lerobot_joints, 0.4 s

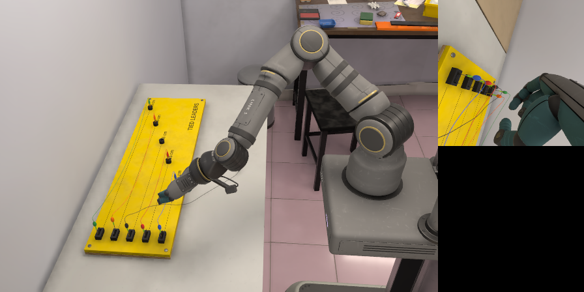R joints 41 53 64 116 -137 42 48, 573 84 152, 53 -47 -70, 66 75 0, 7, tips 14 25 91, 15 54 92, 5 36 62. Torso joints 591. Base. Camera 334 850 935, 10 -77 -63, -99 -10 -4
{"j1.pos": 40.9, "j2.pos": 52.6, "j3.pos": 64.2, "j4.pos": 116.3, "j5.pos": -137.1, "j6.pos": 42.3, "j7.pos": 47.8, "grip.pos": 9, "thumb_x.pos": 14.1, "thumb_y.pos": 25.0, "thumb_z.pos": 91.0, "index_x.pos": 14.6, "index_y.pos": 53.9, "index_z.pos": 91.8, "middle_x.pos": 4.9, "middle_y.pos": 36.2, "middle_z.pos": 61.7, "t1.pos": 590.8, "forward.pos": 0.0, "left.pos": 0.0, "turn_left.pos": 0.0}

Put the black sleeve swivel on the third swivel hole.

{"j1.pos": 40.8, "j2.pos": 52.7, "j3.pos": 64.2, "j4.pos": 116.2, "j5.pos": -137.1, "j6.pos": 42.3, "j7.pos": 47.8, "grip.pos": 9, "thumb_x.pos": 14.2, "thumb_y.pos": 25.1, "thumb_z.pos": 91.0, "index_x.pos": 15.2, "index_y.pos": 53.9, "index_z.pos": 91.8, "middle_x.pos": 4.8, "middle_y.pos": 36.6, "middle_z.pos": 61.3, "t1.pos": 590.7, "forward.pos": -24.8, "left.pos": 0.2, "turn_left.pos": 0.0}
